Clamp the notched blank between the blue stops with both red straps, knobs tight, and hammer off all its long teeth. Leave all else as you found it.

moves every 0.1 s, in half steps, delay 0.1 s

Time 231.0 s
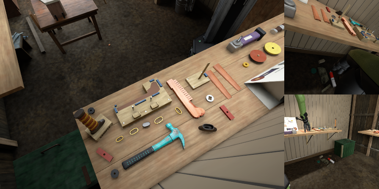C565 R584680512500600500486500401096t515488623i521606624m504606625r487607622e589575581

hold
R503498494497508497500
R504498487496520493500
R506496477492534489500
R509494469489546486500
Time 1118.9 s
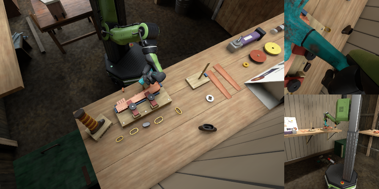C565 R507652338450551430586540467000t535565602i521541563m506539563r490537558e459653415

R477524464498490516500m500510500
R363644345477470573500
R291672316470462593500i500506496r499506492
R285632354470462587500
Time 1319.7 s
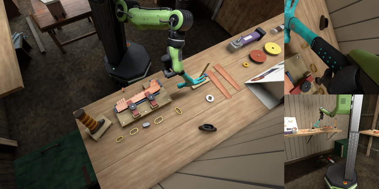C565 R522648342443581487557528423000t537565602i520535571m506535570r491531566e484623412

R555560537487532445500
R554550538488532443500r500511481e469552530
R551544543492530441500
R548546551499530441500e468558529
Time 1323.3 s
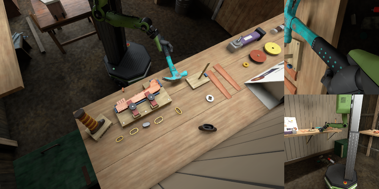C565 R549691421599511492487582445000t536565602i519535572m506535570r491531566e438662466

R496510476491502504500
R494526472r499511483
R495536473492502502500
R497542479
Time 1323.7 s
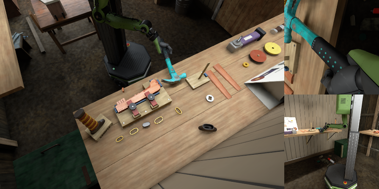C565 R549696419599512492485582444000t536565602i519535572m506535570r491531566e438664465

R496534483t498505497
R496524483e507500493
R497516482i503508484e510490492
R499508483490500501500
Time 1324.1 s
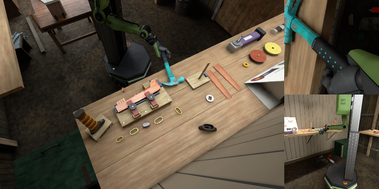C565 R548704419599512492485582445000t537565602i519535572m506535570r491531566e438666466

R498506485t497505496
Rm500506484
hold
R501494484
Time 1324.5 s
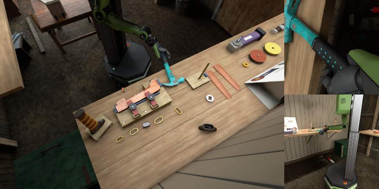C565 R548706419599512493486582444000t537566601i520535572m505535570r491531566e439664467

R502496485500502500500t498500501i500504495m500502496r499506493
R501496487t499493507i500499508m500501501r499505495
Rt498476519i501509536m500506523r499502507
Rt491450523i503540553m500534548r498517541
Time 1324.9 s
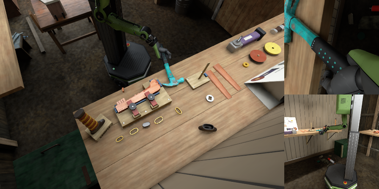C565 R548705418599511491486583445000t537559606i519535577m505536573r490534567e440664467

Rt481439514i505567540m499556548r497546555
Rt482451503i501552515m499560527r498569541
Rt488471497i500531498m499532507r499558513
Rt494488497i498515496m500516500
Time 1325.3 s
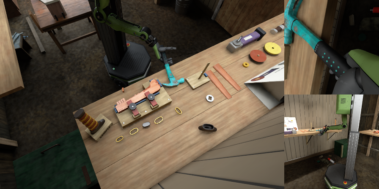C565 R548705417599512492486582444091t518493625i522600626m504598626r487597624e440664465

Ri498511496m500509499
Ri498506497
R488498500t500505501i499499500m500499500r500494500
R462498500t500511503i500494502m500494501r500492500
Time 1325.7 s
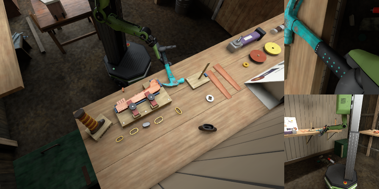C565 R548705417599512492486582444096t515489623i520608623m504606625r488606622e440664465

R434496499t500518504i501491503m500492501
R416496499502498501500t500498500i501499501m500499500r500501500
R411494496501496503500
R419490490496494510500
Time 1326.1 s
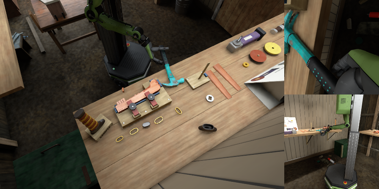C565 R534704417599513492485582444087t515498626i521600626m504600626r488601622e428660462

R440478479488490519500
R467462463474486531500
R486452451463482540500
R495446445459482547500
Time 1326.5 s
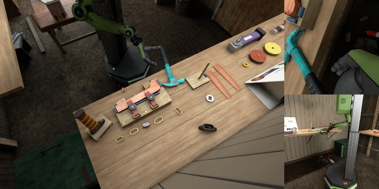C565 R522698410595533499476567430095t515492624i521602625m504602625r488602622e415648448

R494444442458482549500
R493444439457482546500
R493444436457482546500
R496446431459484547500
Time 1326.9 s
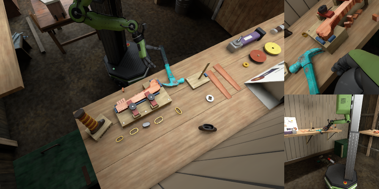C565 R520688398578562496469532411095t515492624i521602625m504602625r488602622e418641434

R500450425460484548500
R505456421464484550500
R506460419466484554500
R508466415471482557500
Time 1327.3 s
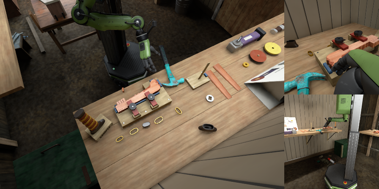C565 R519679381552584484475496403095t515492624i521602625m504602625r488602622e427639426

R507472413476480558500
R505478413482478559500
R501478411486476560500
R498476409489474559500
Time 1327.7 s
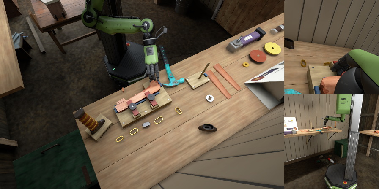C565 R519675363516596476497477403095t515492624i521602625m504602625r488602622e441640422

R495472407493474560500
R488464405498476560500
R484456409503476559500
R479448416510478556500
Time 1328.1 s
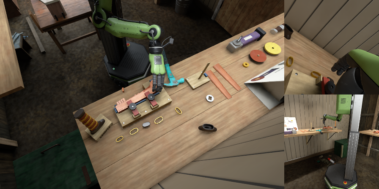C565 R516668343479595475523480405095t515492624i521602625m504602625r488602622e456636416

R478446430514480549500
R481452448514484537500
R486466470510488525500
R491482487504492512500
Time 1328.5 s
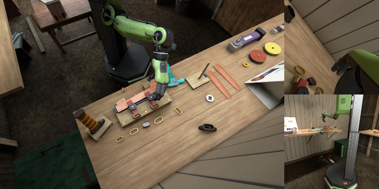C565 R512659332456588481537498407095t515492624i521602625m504602625r488602622e469628411

hold
R497500501500500500500
hold
hold
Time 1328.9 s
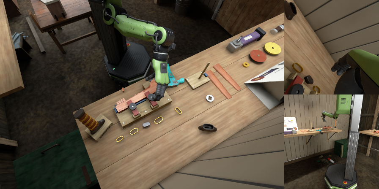C565 R511658331455587481538500408095t515492624i521602625m504602625r488602622e469628411

R502500501
Rt500499500i499501500m500488499r500496500
Rt500498499i497502499m500466490r500475496
Rt500497499i495503499m501449468r501445475
Rt500496499i495503499m502458455r502447451
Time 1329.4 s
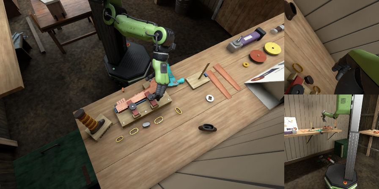C565 R511658331455587481539500408079t515490624i518604625m504564612r485570616e469628411

Rm502479463r505471451
hold
Rm500499494r500500491
Rm500500498r500500497
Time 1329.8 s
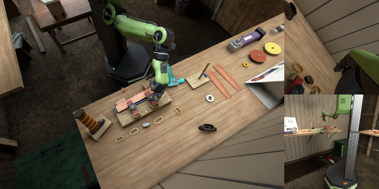C565 R511658331455587481539500408071t515488623i515604624m506543575r490541567e469628411

R500502500
R500514500e500514500
R499530502e500532500
R499546502e500544500
R500552500e499546502
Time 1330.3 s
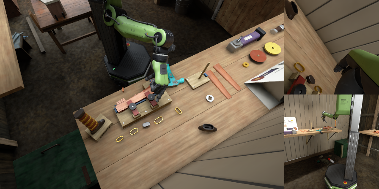C565 R511663332455587481538500408071t515487623i515604624m506544575r490541566e469633411

R500550500e499544502
R502544501e500542500
R502532501e501540498
R500518500e502528497
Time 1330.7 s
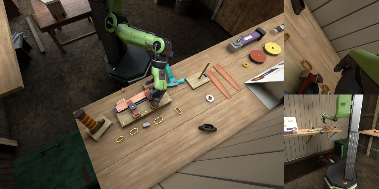C565 R511672332455587481539500408071t515487623i515604624m506544575r490541566e468640411

hold
R500498500
hold
hold
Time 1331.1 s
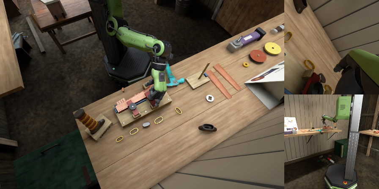C565 R511674331455587481539500408071t515487623i515604624m506544575r490541566e469644411

Rt500502501i500498501
Rt500510501i500490501
Rt500512501i500488501
Rt500513501i500488500
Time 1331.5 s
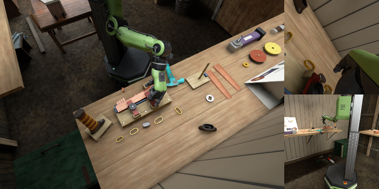C565 R511674331455587481539500408063t515492624i515596626m506544575r490541566e469644411

Ri500489500
Ri500489500
Rt500503498i500496500
Rt500508500i500496500
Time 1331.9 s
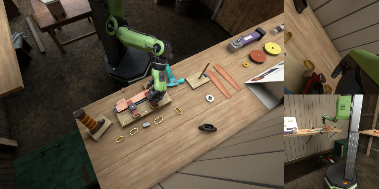C565 R511674331455587481539500408044t515504625i515582626m506544575r490541566e469644411

Rt500507500i500499500
Rt500512500i501485498m500500498r500500499
Rt500502500i500499500m500500499r500499500
Ri500501500r500500501
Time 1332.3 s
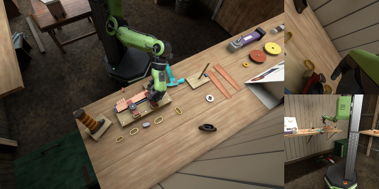C565 R511674331455587481539500408029t515514625i516573625m506544574r490541565e469644411

Rt500499500i499502501m500500501
R500510500t500504500
R502526501501502498500i500498500
R502536501502502497500i500497499
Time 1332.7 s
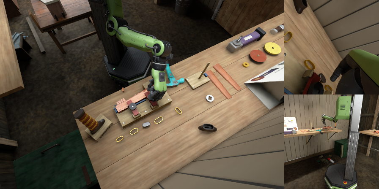C565 R511675331455587481538500408030t515515625i515576626m506544574r490541566e469644411

R502534501t500502500i500500499
R500526500501500498500i500501500
R499516502t500502499i500499500
R500508500t500510499i500490500
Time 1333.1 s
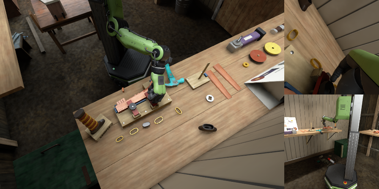C565 R511682332456588482538500407027t515517625i515575625m506544574r490541566e469646412

Rt500507499i501494499m500500499r500500499
Rt501521495i502482495m500500497r500500497
Rt504536487i505469487
Rt505544481i506462482m500500497r500500497
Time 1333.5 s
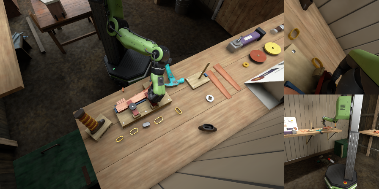C565 R511683332456588482538500407019t515522624i515569624m506544572r490541564e469646412

Rm500500497r500500497
R501498498502516489500t505544480i507461481m500500497r500500497
R500496496505540477500m500500497r500500497
R499496494507556469500m500500497r500500497
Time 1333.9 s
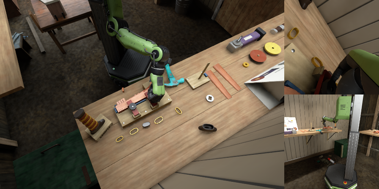C565 R511683332458589485534500406017t514524624i516568624m506544569r490541561e469646412

R499496494505560465500t509543480m500500497
R498496496501562465500t512544480i506463482m500500497r500501497
R497494498498562466500
R496496500494562468500t516543480i505465483m500501498
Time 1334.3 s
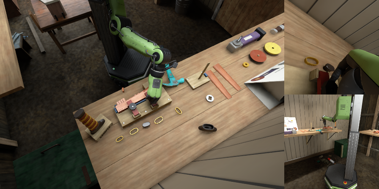C565 R511683331477597501494499400016t507524623i517566624m506544565r490541558e474642411

R494496501491562469500t518542481i505466484m500501498r499501499
R494496501487562468500t521541482i505467485
R495496504482562468500
R497498505476558466500t524540482r500501500
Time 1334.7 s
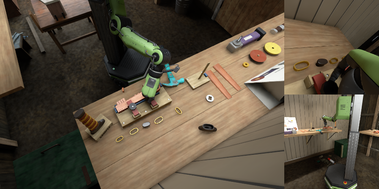C565 R510683331503600497448499414014t502526622i518565624m506545563r489542556e473642411

R499500506470554465500t526539483i503468485
R499500506476538473500t528538484i503469486
R499500502490520486500t518533488
Rt517532489
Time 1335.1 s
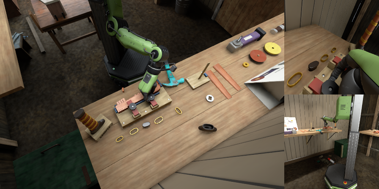C565 R510683332519596478425500434013t500528621i518567625m506545563r490543556e468646412

R501500498498504499500t518531490
Rt521528491i503470486
Rt520528492i503470487
Rt519523494i503475490m500500501r500499501
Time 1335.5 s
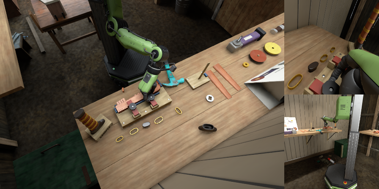C565 R511682332520595477424500435011t496530620i516567625m506545563r490543556e468645412

Rt516508500i502490497m500499506r500498505
Rt518493504i499505500m500498508r500497507
Rt517489504i497508500m500500506r500499505
R498500499t517490503i498508500m500500506r500499505
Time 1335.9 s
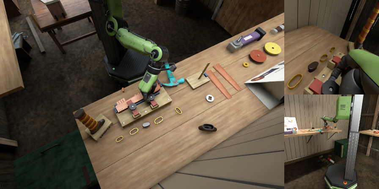C565 R511683332520595477424500435018t505524623i517570625m506543569r490540562e468646412

Rt511493501i498505500
Rt504498501i499501501
Rt499501500
R502500497512482515500t497502500
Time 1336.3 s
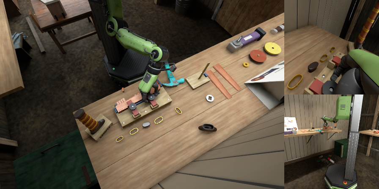C565 R510683332520595477424500435029t518516625i515576625m506543574r490540565e468646412

R507498493528454531500i500499500
R509498494533434542500
R508498495527426543500
R507500500518420542500
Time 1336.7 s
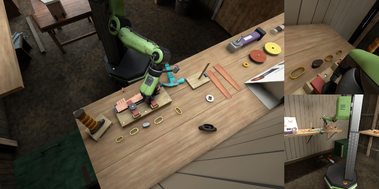C565 R511683331505600495444499417026t516518624i515576626m506543574r490540565e473642411

R509500501513418543500
R508502503506418544500
R507502504498420544500t499502500i500497500
R507502504497444531500t499510500i500493500
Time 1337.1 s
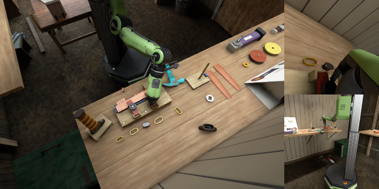C565 R511683331471596498506500400026t516518625i515575626m506543574r490540565e472643411

R503500502498474515500
Rt500500499i500493500
R501500498500500500500t501508498i501492498
Rt502525492i504475491m500500498r500501498
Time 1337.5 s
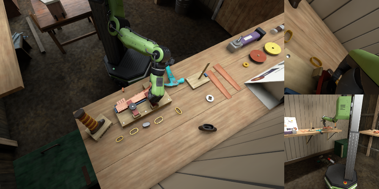C565 R511683332461592490525500403020t515521625i515569626m506543574r490540565e471644412

Rt504541483i506463482m500500497r500500497
Rt505546479i507461479m500500497
Rt505546479i507460479m500500497r500500497
R501498498502518489500m500500497r500500497
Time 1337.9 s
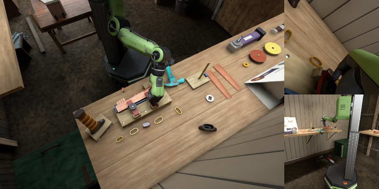C565 R511683332462592490525500403016t515523624i516567625m507543571r490540563e471644412

R498498496503540476500t505544480i507460479m500500497
R496496495503556469500t506541483i506463482m500500497r500501497
R492496497500562467500t509536486i505469486m500500497
R491496499497562467500t511532489i503473489m500500497r500501497
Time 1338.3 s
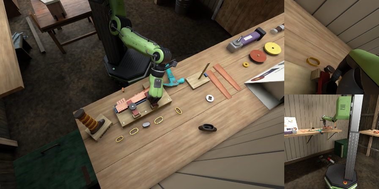C565 R511683331473596499502500400016t509523624i516566625m507543567r490540559e474642411

R492496502494562468500t515529491i502477492m500500497r500501498
R491496504490562470500t518529492i502478493m500501498
R489496507486562470500t522527493i503481494r500501499
R491498506489546479500t524526493i501481493m500501499r500501499
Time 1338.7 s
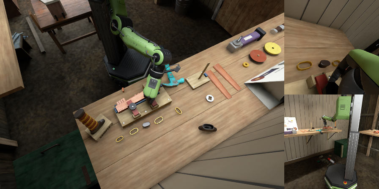C565 R511683331500600499455499411016t502524623i518565625m507544564r490542556e473642411

R495498504496524491500i500481493
Rt525526493i499479493
R498498503t526530490i500475490
Rt517529492i503479493
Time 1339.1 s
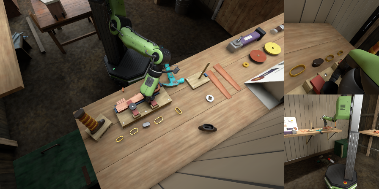C565 R510683332506600496442500418016t506524623i515565625m507545563r490543556e473642411

Rt509513498i502491498
Rt498500500i501501500
Rt499498500i500502500
Rt500497500i500503500
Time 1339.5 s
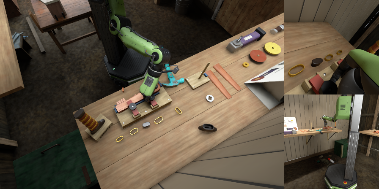C565 R510683331506600495442500419018t504523623i516567625m507545563r490543556e473642411

Rt501496500i500503500
Rt505493500i500507500m500499504r500499503
Rt509495501m500499506r500498506
R500500500500500500500t509499501m500500506r500498508
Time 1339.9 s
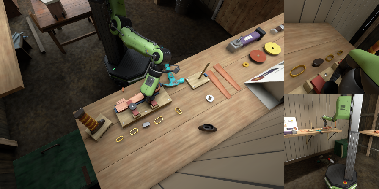C565 R511682331507600495442500419026t506517623i515573625m507544565r490542557e473642411

Ri500501500m500500506r500499506
R500500500m500500505r500499504
R503500499504482509500t502501500m500500504
R506500499512456522500
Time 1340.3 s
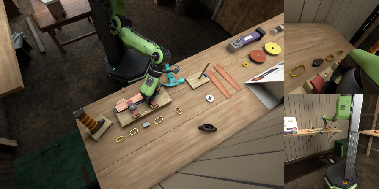C565 R511683331506600496442500418027t514517624i515575625m507544573r490540565e473642411

R507500497514440530500t501501500
R507500500512436534500r500500501
R506500501508436533500
R506500501505436534500t500501500i500499500
